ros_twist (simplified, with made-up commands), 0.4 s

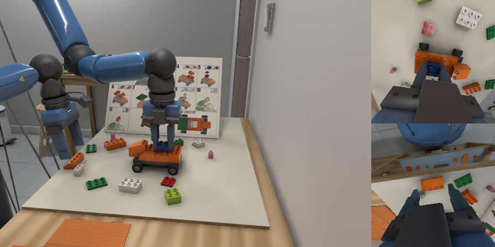R 298 -22 60, 15 2 -99, -15 99 0, 74. L 553 23 77, 1 0 -100, -100 -9 -1, 31. Base. Camera 743 -614 396, -18 92 -36, 98 20 1

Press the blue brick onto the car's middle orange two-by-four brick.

right_twist: {linear: {x: 0.000, y: 0.000, z: 0.000}, angular: {x: 0.00, y: 0.00, z: 0.00}}
right_gripper: {position: 0.074}
left_twist: {linear: {x: 0.000, y: -0.001, z: 0.015}, angular: {x: 0.00, y: -0.01, z: 0.01}}
left_gripper: {position: 0.046}
cmd_vel: {linear: {x: 0.000, y: 0.000}, angular: {z: 0.000}}
